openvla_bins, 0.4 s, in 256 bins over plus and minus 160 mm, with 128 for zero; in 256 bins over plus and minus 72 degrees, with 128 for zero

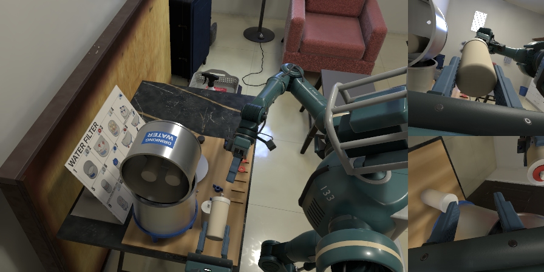R 81 128 1110, -34 93 -12, -12 -16 -98, 51. L 31 239 948, 19 -87 45, 98 13 -17, 46. Base. Camera 1836, 3 -73 -69

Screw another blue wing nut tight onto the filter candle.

117 136 205 170 136 115 97 88 105 104 124 135 125 85 128 128 128
